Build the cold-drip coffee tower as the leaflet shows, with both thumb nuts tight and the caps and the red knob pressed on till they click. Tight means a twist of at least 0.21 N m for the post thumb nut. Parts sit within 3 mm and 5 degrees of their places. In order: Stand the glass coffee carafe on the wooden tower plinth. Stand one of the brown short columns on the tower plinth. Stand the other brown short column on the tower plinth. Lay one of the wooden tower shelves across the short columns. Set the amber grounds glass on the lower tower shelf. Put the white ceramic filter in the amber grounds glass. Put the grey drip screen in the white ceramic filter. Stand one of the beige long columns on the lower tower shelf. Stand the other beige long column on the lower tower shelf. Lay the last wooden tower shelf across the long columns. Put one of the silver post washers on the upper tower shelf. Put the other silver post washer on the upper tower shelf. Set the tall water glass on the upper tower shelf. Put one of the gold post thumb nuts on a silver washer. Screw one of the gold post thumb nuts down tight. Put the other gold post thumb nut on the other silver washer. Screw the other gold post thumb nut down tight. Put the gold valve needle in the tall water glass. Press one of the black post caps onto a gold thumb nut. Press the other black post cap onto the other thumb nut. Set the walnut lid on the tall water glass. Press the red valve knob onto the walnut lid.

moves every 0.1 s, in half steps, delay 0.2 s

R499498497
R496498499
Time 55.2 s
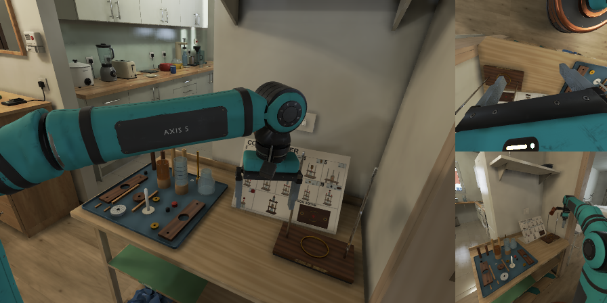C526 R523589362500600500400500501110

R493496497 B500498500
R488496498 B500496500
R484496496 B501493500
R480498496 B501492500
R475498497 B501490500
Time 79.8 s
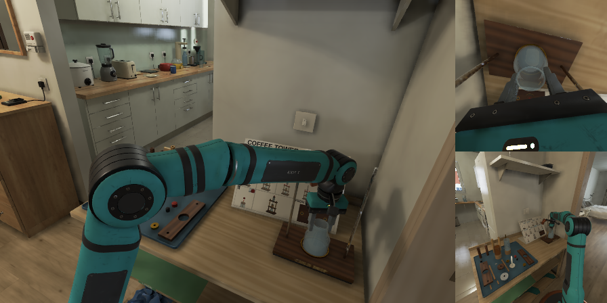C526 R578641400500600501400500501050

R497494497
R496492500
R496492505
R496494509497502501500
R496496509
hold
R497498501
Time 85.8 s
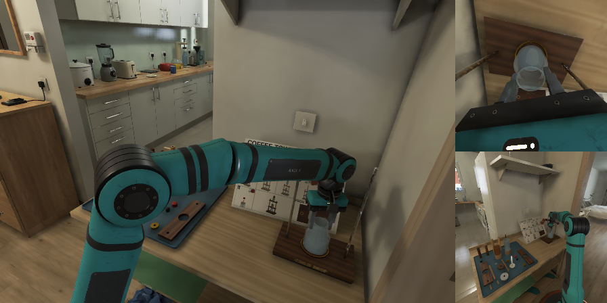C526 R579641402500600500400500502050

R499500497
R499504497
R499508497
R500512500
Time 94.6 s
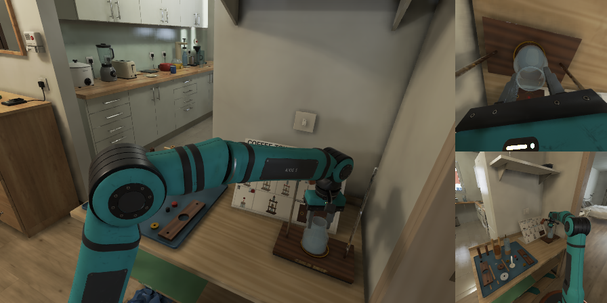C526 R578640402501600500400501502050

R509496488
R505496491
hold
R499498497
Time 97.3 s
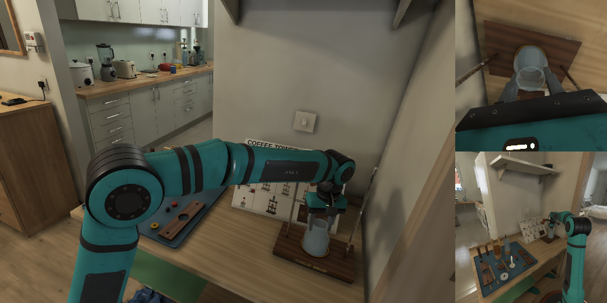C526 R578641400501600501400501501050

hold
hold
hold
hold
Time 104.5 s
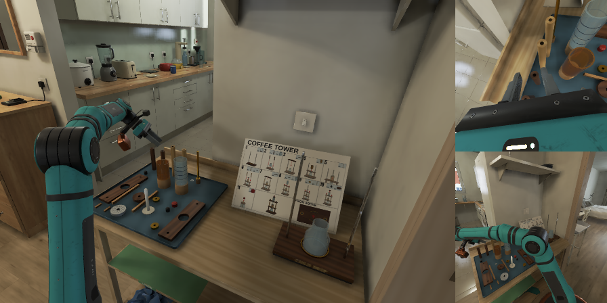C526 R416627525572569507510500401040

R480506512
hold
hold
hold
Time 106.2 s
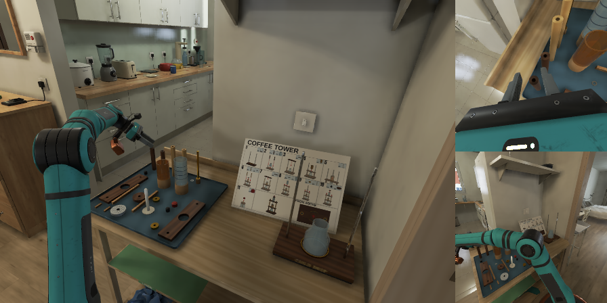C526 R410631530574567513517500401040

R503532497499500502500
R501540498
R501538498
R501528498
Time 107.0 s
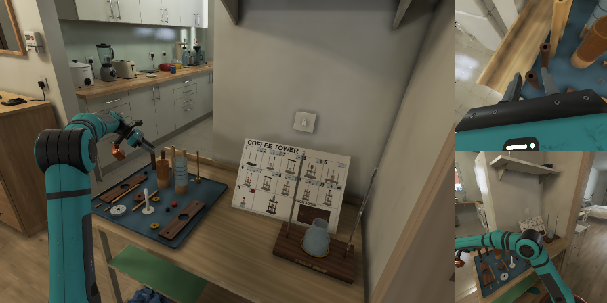C526 R410640529573567512517500401040

R503496497500500500472
hold
hold
R501498498
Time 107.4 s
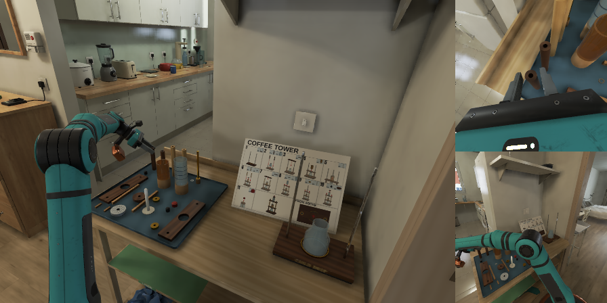C526 R410640529573567512517500401021

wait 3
R501480498
R501462498
R502436494
R508424486
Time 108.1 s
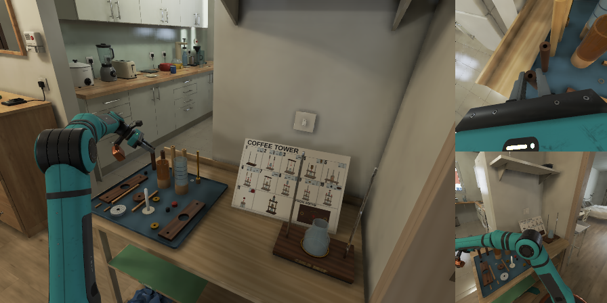C526 R410638529573567512517500401021

R517412466501500503500
R530406445500502504500
R544404425
R557408415499502504500
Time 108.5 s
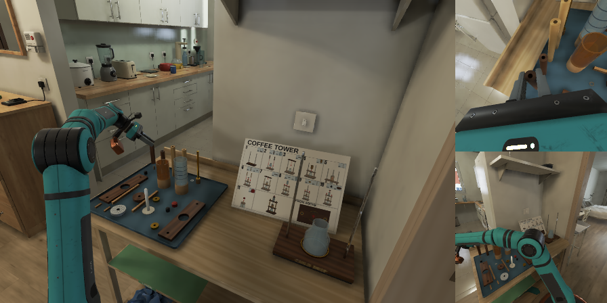C526 R411626526573568512517500401021

R568416413
R576420414499502504500
R586428417
R593432420
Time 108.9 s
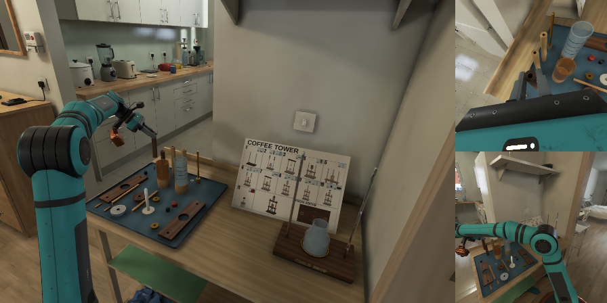C526 R421610512571569512516500401021

R601436423500500500500
R606438427
R609442431
R610446431
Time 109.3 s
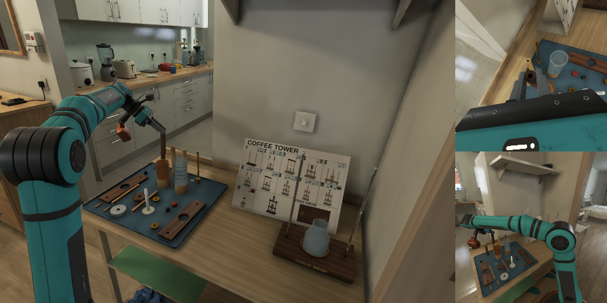C526 R437599498570570511516500401021

R610448431501500498500
R610450431
R610450431
R611452429501500498500
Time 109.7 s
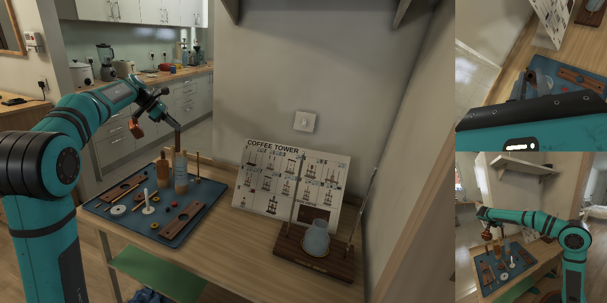C526 R456590486571570512516500401021

R611454429
R610454427
R609454429
R610454427
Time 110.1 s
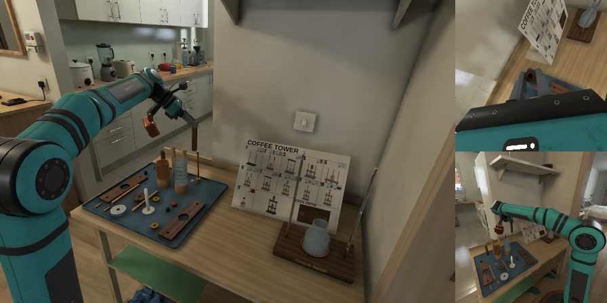C526 R476582474571570512517500401021

R609454429501500498500
R610454427
R610454427501502496500
R612454428
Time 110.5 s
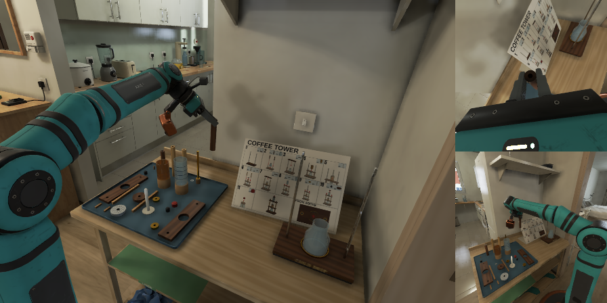C526 R495574462571569512517500401021

R611454429
R611454429
R611454429501500498500
R611454429
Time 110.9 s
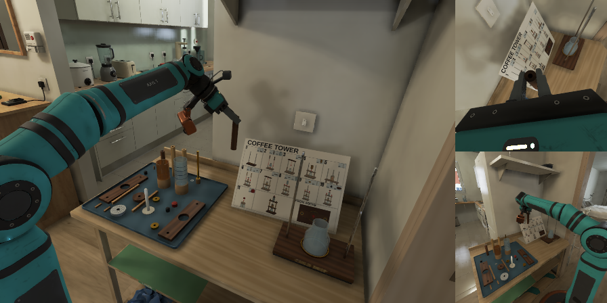C526 R515567449572569512516500401021

R611456429
R611456429
R611458429499500497500
R610456427
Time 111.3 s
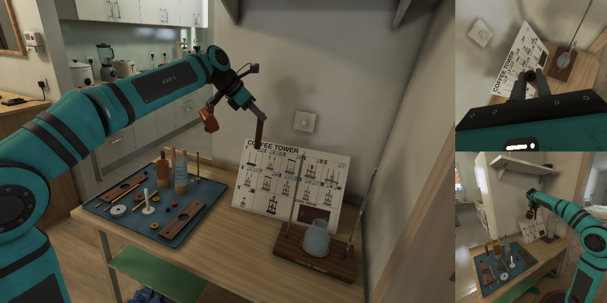C526 R535559437572569513517501401021

R610456427
R609456424501502496500
R611458425
R609458424
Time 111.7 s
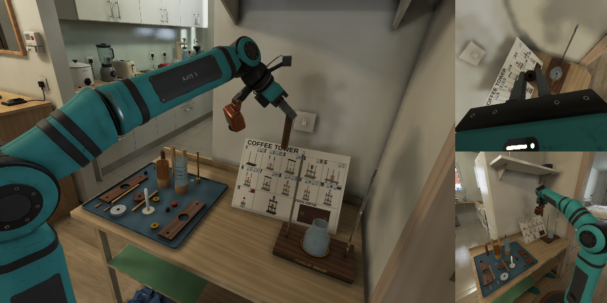C526 R554552424572568513517500401021

R609460424
R609462424
R608462422
R608464422
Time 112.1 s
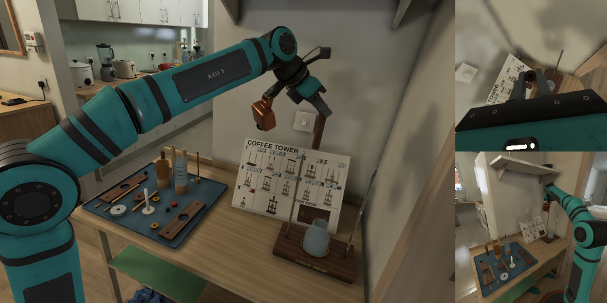C526 R574546411573568513517501401021

R603470422
R597478426499502497500
R578494438
R557508453
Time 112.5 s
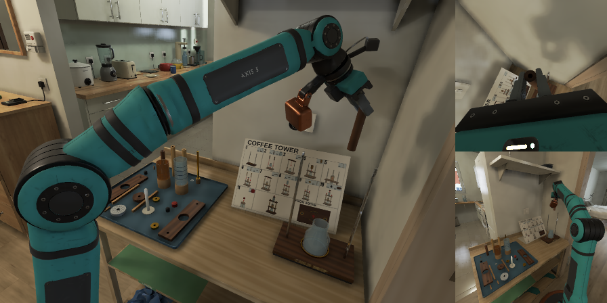C526 R593540398573568513517501401021

R530522473
R511524487
R501520496
R499508497
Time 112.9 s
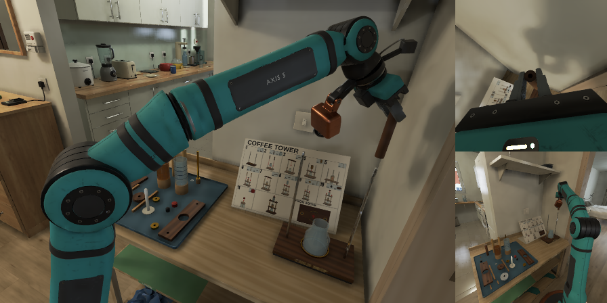C526 R603542390573567512516500401021

hold
hold
hold
hold
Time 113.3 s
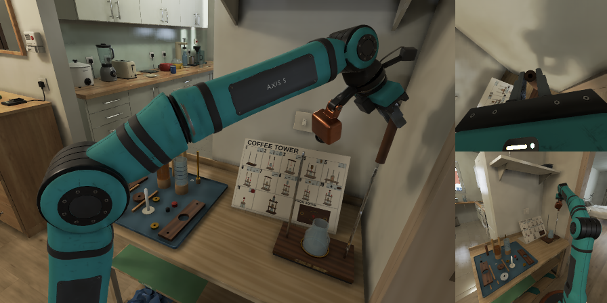C526 R603544390573567512516500401021

R495496496
R493496497
hold
hold
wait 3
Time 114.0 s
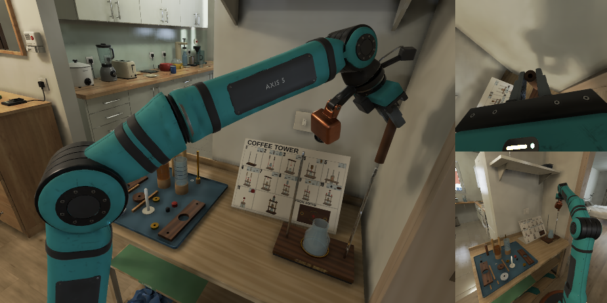C526 R602544390573567512516500401021

hold
R497500497
R497504497
R497508497
R497508497
R497508497
R497508497
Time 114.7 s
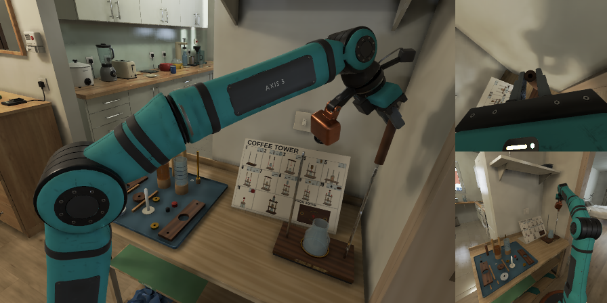C526 R602546390573567512516500401021

R499508497
R498510499
R498510499
R496510499
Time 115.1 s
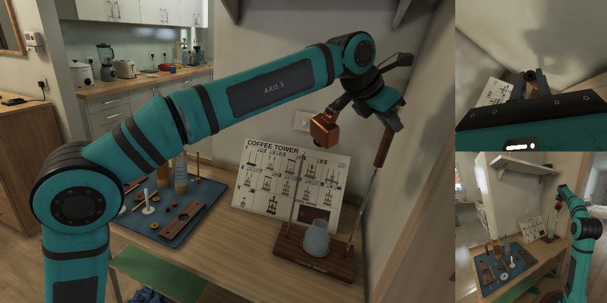C526 R602548390573567512516500401021

R497506497
hold
hold
hold
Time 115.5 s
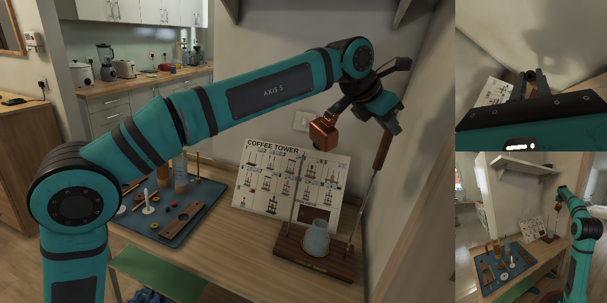C526 R602550390573567512516500401021

R499516497
R499536497
R498568499
R496590499
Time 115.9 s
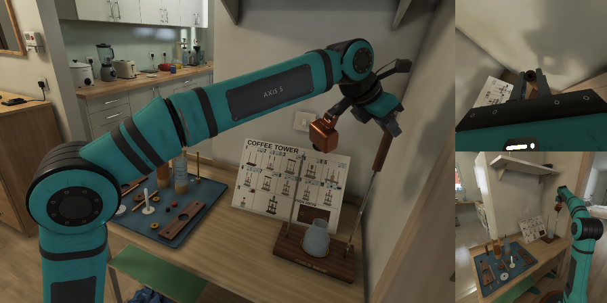C526 R603553390573567512516500401021

R496612499
R499626497
R497628497
R497630497
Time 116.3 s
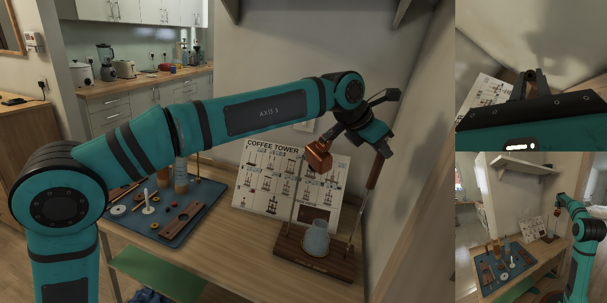C526 R603571390574567512516500401020

R497630497
R497630497
R498630499
R498630499
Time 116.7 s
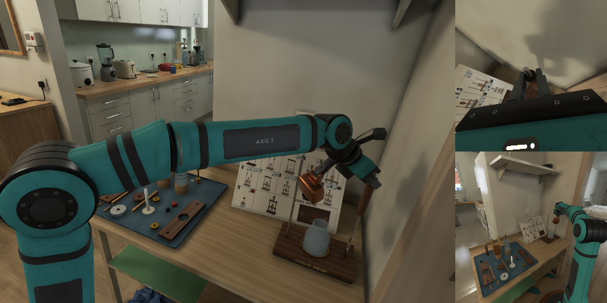C526 R603594390574567512516500401020

R498630499
R496628499
R496616499
R498600499
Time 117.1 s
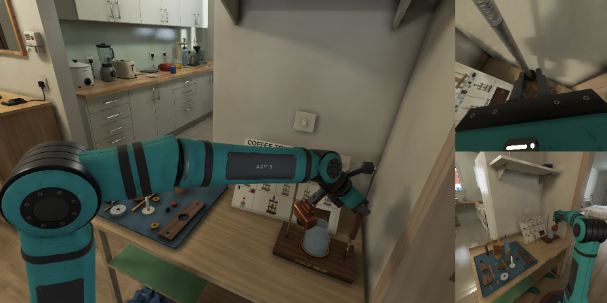C526 R602618390574567512516500401020

R499572497
R499550497
R498524499
hold
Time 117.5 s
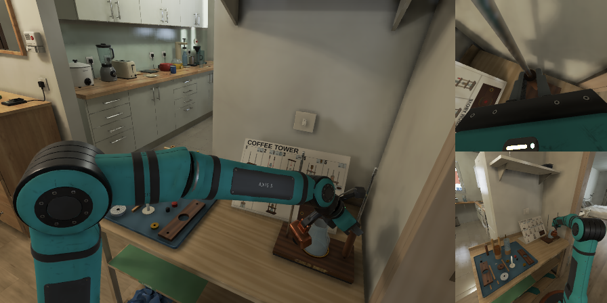C526 R602633390573567512516500401020

hold
hold
hold
R499496497500498500514
hold
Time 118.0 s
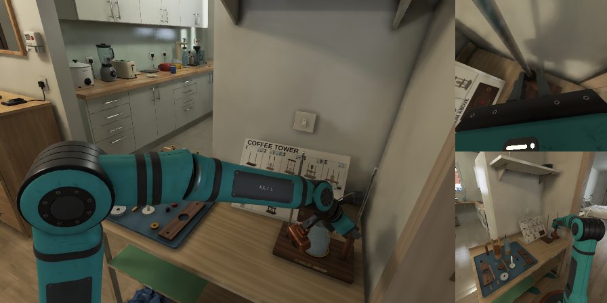C526 R602634390573567512516500401020

hold
hold
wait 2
R486484497
R474468494501500503500
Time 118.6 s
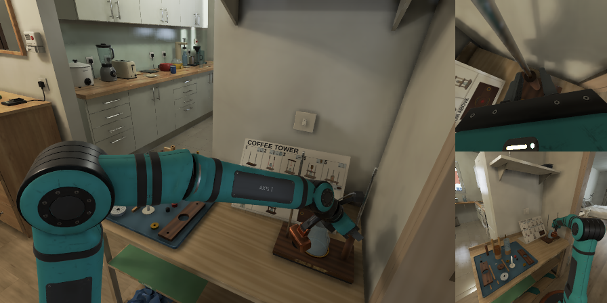C526 R602634390573567512517500401034

R459442490
R450422491502500507500
R448402495501498509500
R451386500500496511500
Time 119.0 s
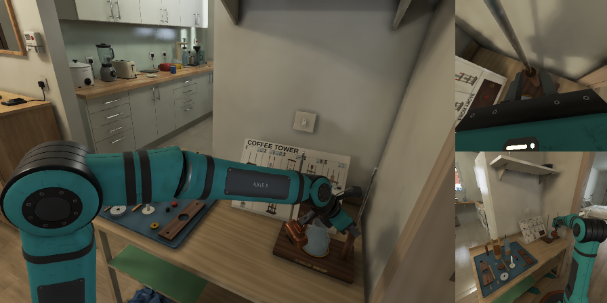C526 R597627389572568512517500401034

R458376509500496511500
R465372519501494509500
R472372534503494510500
R474376546503494510500
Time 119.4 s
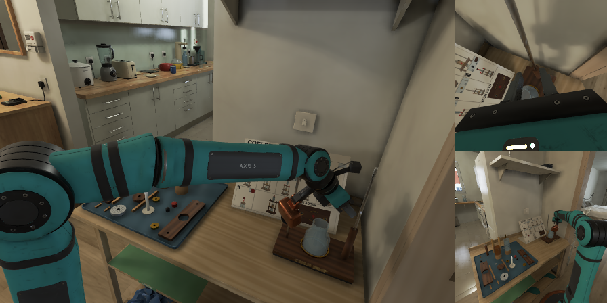C526 R589606391567573514519502402034

R469388563503494510500
R460402577502494507500
R444420588502492505500
R433436594503492503500
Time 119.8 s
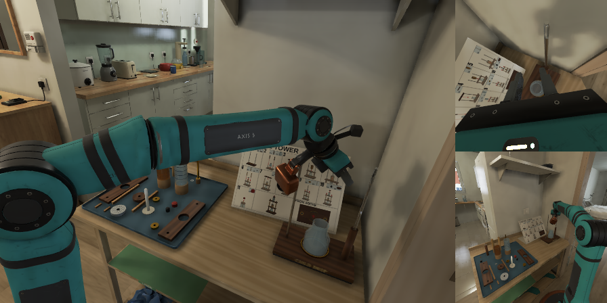C526 R584586401562576517522504403034

R421458598
R414474600502496501500
R407490595503496499500
R402498591
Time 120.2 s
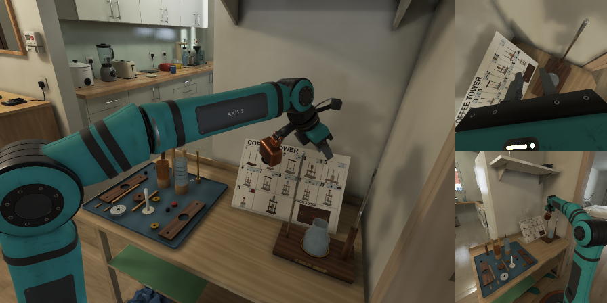C526 R572578418560577520525505403034

R396508584
R393514581501500498500
R391520576
R391526571501500498500
